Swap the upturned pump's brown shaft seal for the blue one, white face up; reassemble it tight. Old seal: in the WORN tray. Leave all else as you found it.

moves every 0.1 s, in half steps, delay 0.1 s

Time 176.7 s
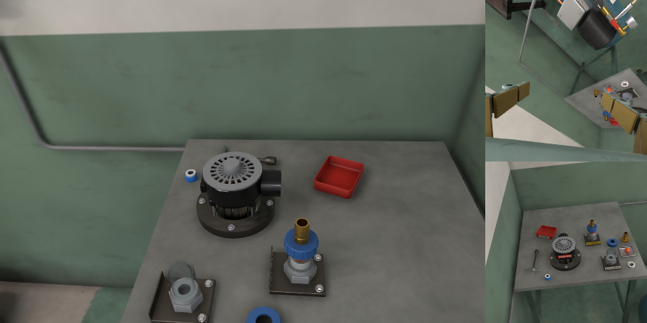C537 R440572240564577504461528588176e348396252

hold
R504502515498494500500
R509506536496486501493
R517510563493472505500
R522514586489458506496
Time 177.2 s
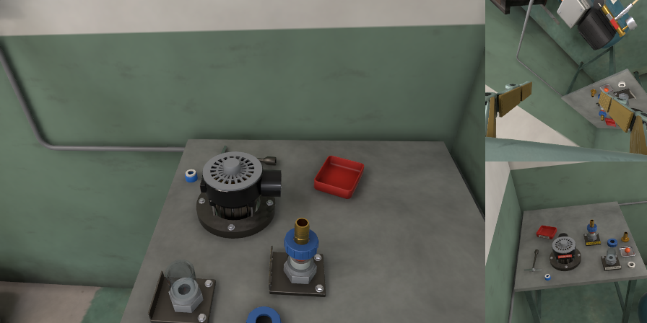C537 R442573247563578508452530583169e350397254

R526516603485446506500
R526518611483438504496
R525518607481434503500
R524518600480432501496
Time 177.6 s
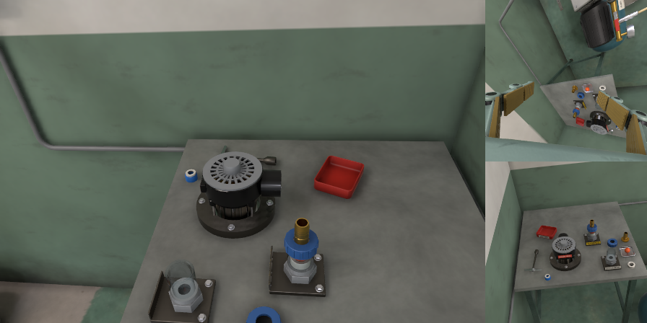C537 R447576266555581519426536557161e354398260

R523516596478430499500
R521514592480430497497
R522514586480432497500
R521516582479432495496
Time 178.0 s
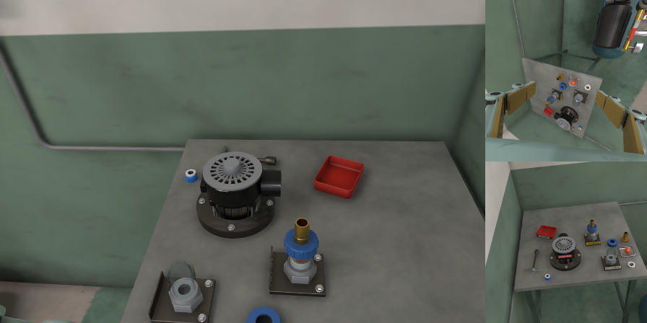C537 R452580288541586530410543503154e362402269

R521514582477432493500
R519514579477434493497
R519512578477434493500
R519514578477434493496
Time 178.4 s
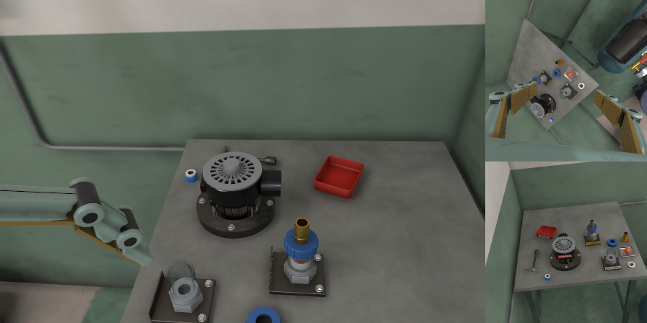C537 R456583304530590531423542453147e368406278

R519514576475436490500
R519514576473436490496
R519512578473436488500
R521514580473438488496
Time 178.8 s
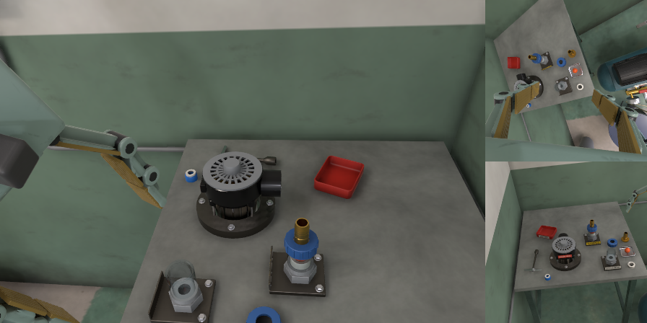C537 R460586320522594526457533416139e373410291

R522518584473438488500
R522518588474436486495
R523520592474436486500
R524522598474438484495
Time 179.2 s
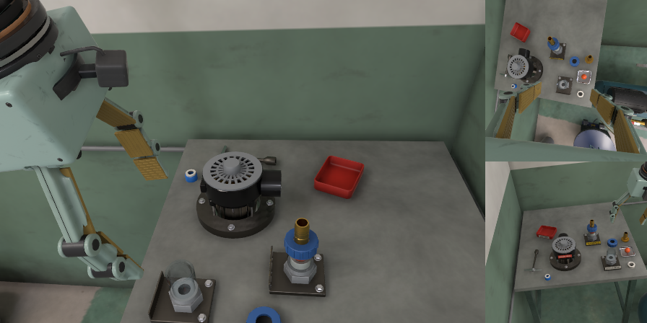C537 R465590338520597516503516401130e377415306

R527524605476444484500
R527528609482450485494
R527528609490464486500
R527530609500480486495
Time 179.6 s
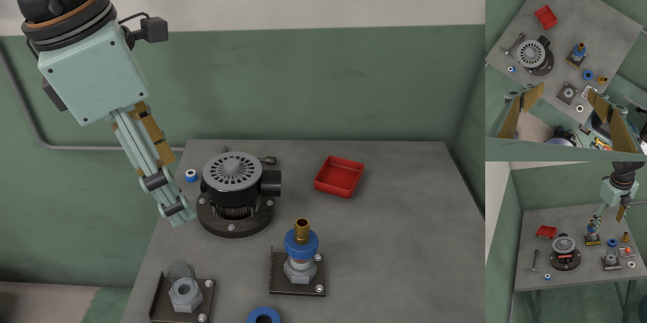C537 R470595360524597510538500408119e380423323

R527532609506488485500
R529534609510490483494
R527536609513490482500
R527536607513490480495
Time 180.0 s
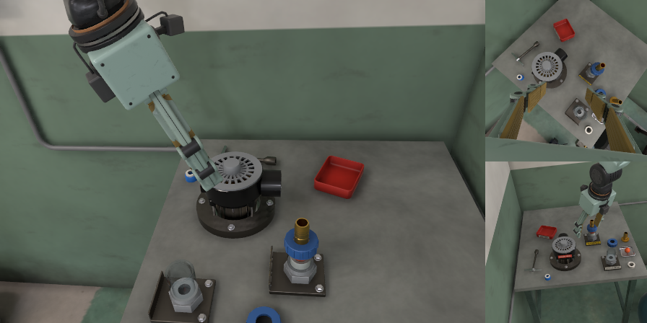C537 R476602383532593515546499411108e383432335

R524538600513492480500
R523538594513492482500
R519532578512494486500
R514526557510496487500
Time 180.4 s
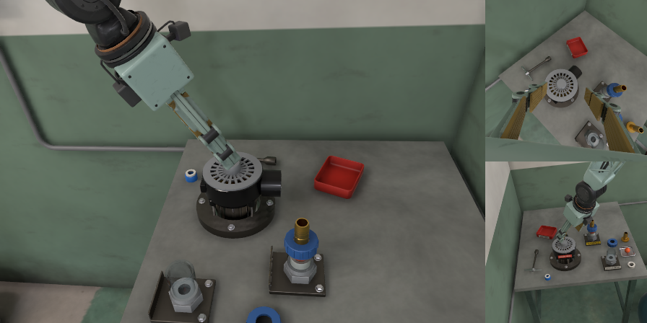C537 R481609400540589523551499414102e385439344

R505514533507498491500
R500506514505500495497
hold
hold
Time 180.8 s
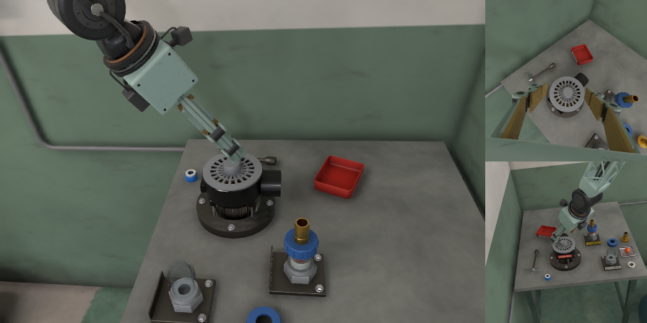C537 R482611406544586527553500415099e386443348

hold
hold
hold
R510518499500502500468
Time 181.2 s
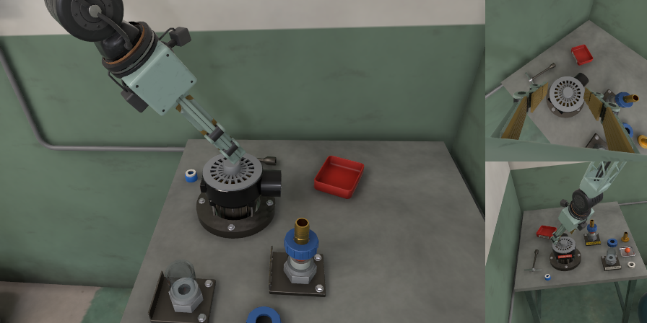C537 R482611406544586527552500415099e386443348

R518536499500502500460
R522548499500502500460
R518544501
R512536500
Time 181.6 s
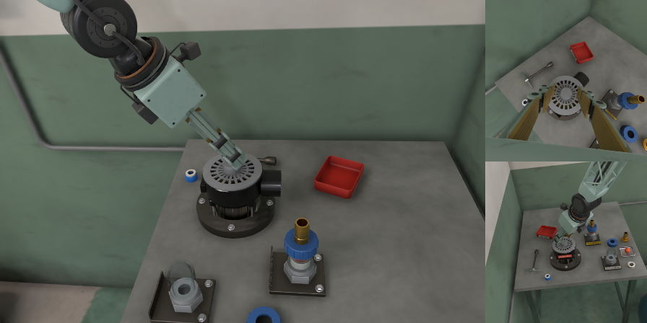C537 R485618406544586526552500414055e390448349

R504534499
R500520498
hold
hold
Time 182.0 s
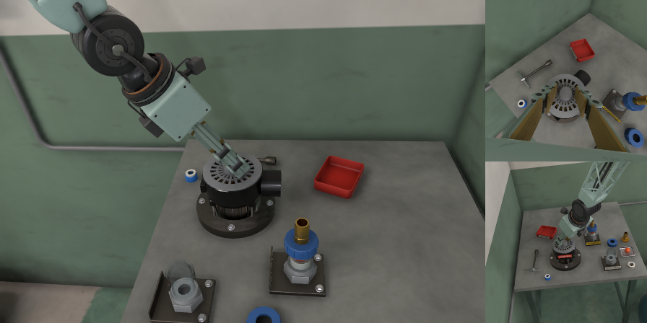C537 R486624406544586526551500414050e393453350

R500500500500500500460
R500500500500500500460
R500500500500500500460
hold
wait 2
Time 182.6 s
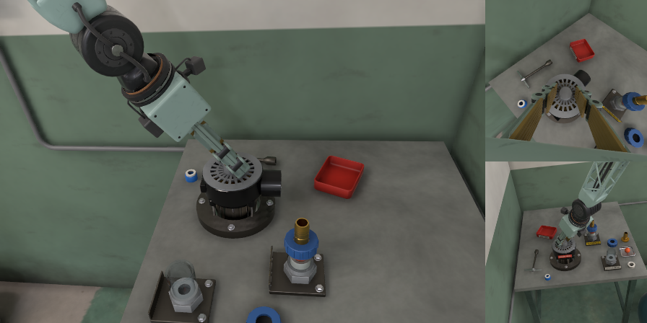C537 R486624406544586526551500414048e393453350

R500500500500500500460
R500500500500500500490
R500500500500500500490
R500500500500500500490
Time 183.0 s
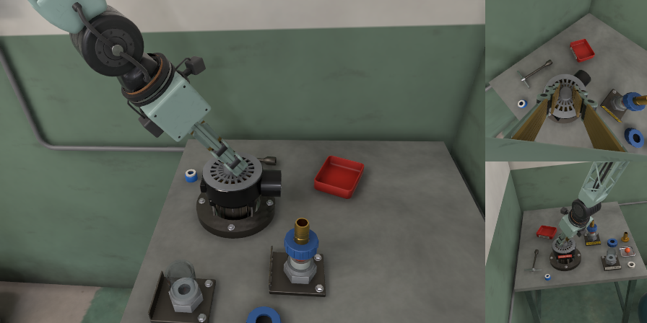C537 R486624406544586526551500414034e393453350

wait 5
R500492498
R500484498
R500476500
R500468500
R500458500
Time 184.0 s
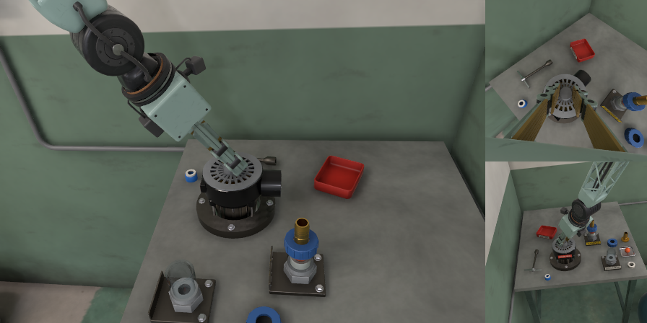C537 R487624406544586526552500414034e392452350

R498464498
R500490500
hold
hold
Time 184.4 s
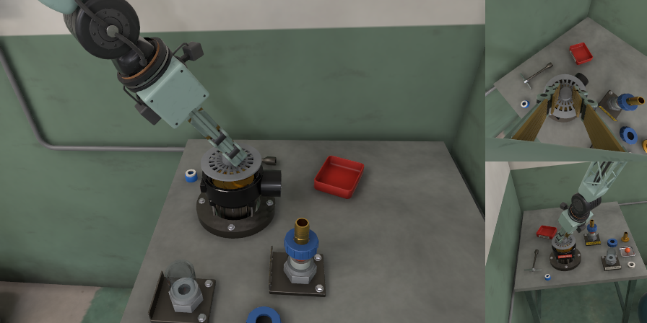C537 R486618406544586526551500414034e390449349

hold
R512488514
R528476530
R547476553500498502500
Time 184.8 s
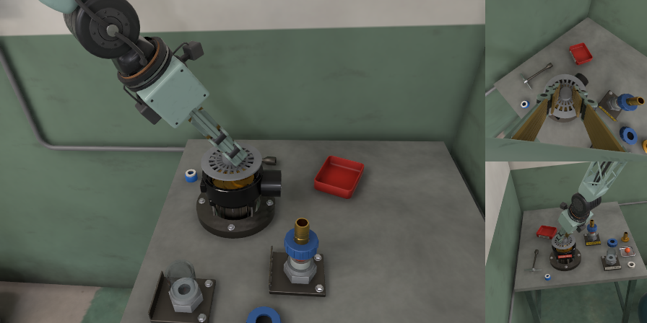C537 R487617407544585527551500414034e390449349

R565484570500496500500
R573494585
R576498592503496496500
R578498590503496494500
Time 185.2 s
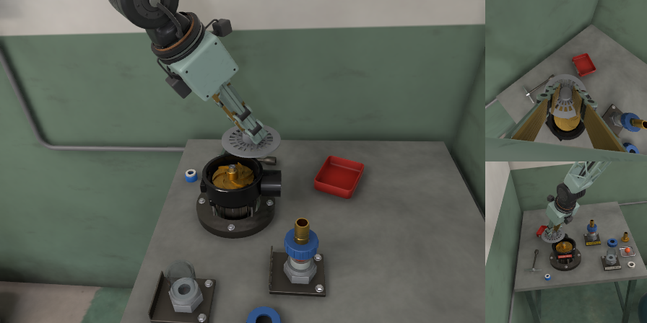C537 R501613423541587526553500415034e394460356

R580502592
R580502592505496495500
R578506590
R571522583505496493500
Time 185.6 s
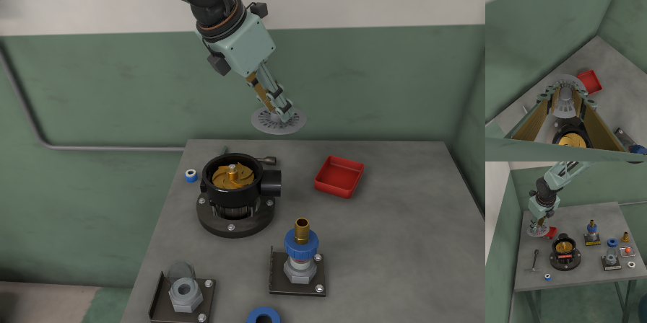C537 R517613441540588527555500417034e400480364

R562544576
R547576555505498493500
R529600535
R516610516
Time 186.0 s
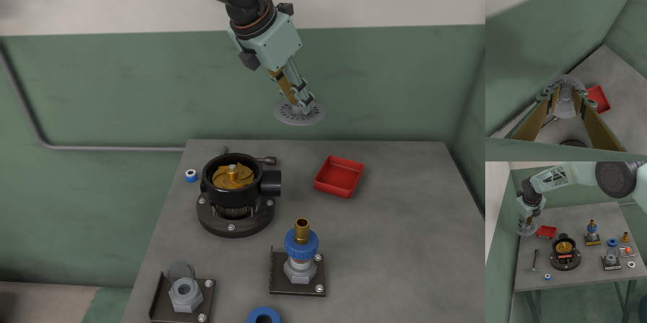C537 R527621453540588527556500417034e404500369

R505604507
R500582500
R498560500
R498540498
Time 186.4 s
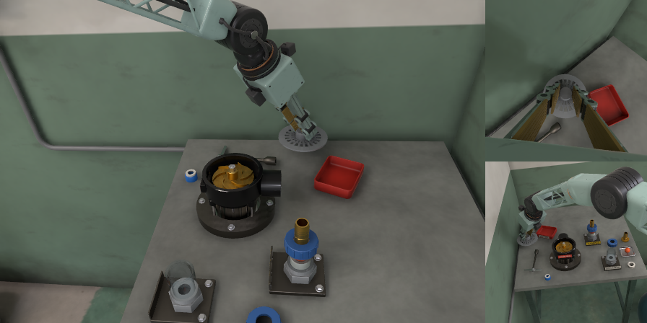C537 R530643456542586529557500418034e407518371

R500530498
R500524500
R500522500500500500515
R500516500
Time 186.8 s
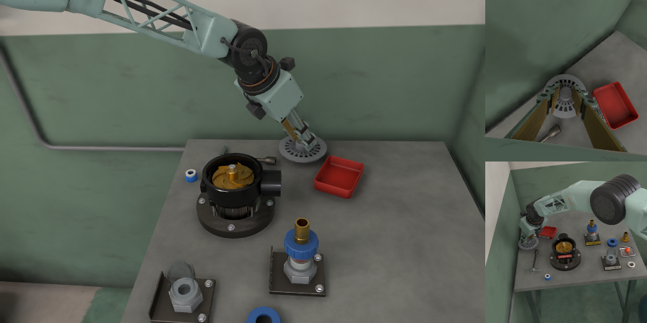C537 R529649455542586529557500418034e407523371

R500508500
hold
hold
hold
